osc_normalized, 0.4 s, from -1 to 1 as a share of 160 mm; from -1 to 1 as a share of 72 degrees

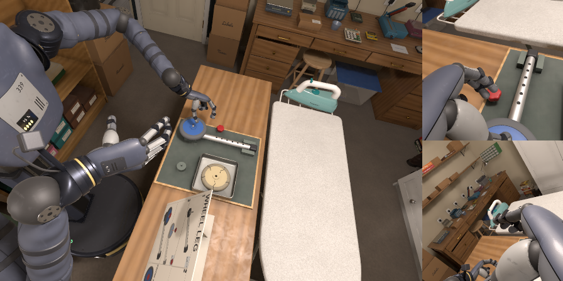R 439 -59 491, -2 96 -27, 100 4 7, 96, tips 15 -12 123, 21 106 124, 4 106 125, -13 107 122, -28 104 102. L 585 271 126, 28 -48 -83, -87 -50 0, 58, tips 15 -11 124, 24 -85 125, 6 -84 125, -10 -41 67, -21 -39 60. Camera 576 -346 888, 5 55 -83, 99 8 11

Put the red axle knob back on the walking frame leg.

[0.000, 0.000, 0.000, 0.000, 0.000, 0.000, -1.00, 0.000, 0.000, 0.000, 0.000, 0.000, 0.000, 0.000, 0.000, 0.000, 0.000, 0.000, 0.000, 0.000, 0.000, 0.000, 0.254, 0.061, -0.045, 0.195, 0.108, -0.014, 0.08, 0.001, -0.025, 0.000, 0.000, 0.022, 0.001, 0.000, 0.016, -0.001, 0.000, 0.001, -0.007, -0.002, 0.000, -0.005]
